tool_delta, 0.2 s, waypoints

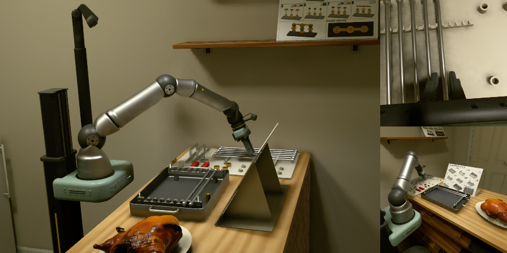R 261 635 2164, 40 91 -14, -32 0 -95, 20. Base. Camera 690, -1 23 97, 100 4 0

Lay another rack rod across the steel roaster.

R493500521501501500500 B500500500
